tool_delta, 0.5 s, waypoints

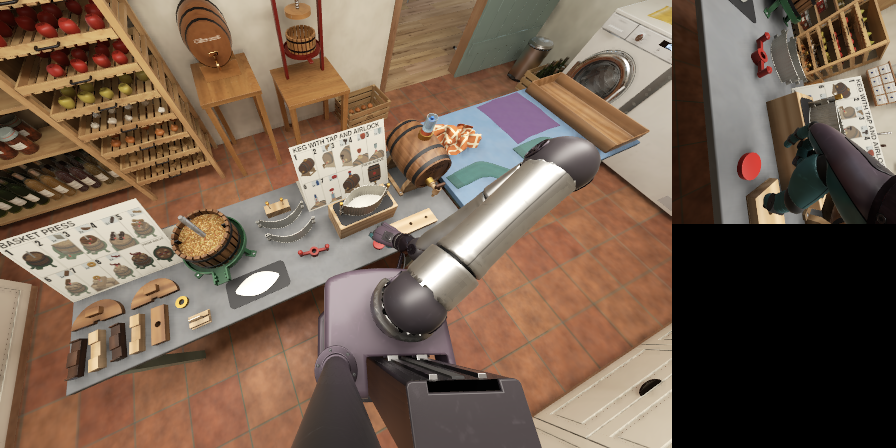R 184 820 345, 19 90 38, -89 0 46, 51, tips 15 2 124, 15 92 126, 7 44 75, -10 40 66, -21 39 59. Base. Camera 912, 0 89 45, 100 0 0

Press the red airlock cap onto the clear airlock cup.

R527505542499502499501t500500500m500500500r500500500l500500500 B500500500
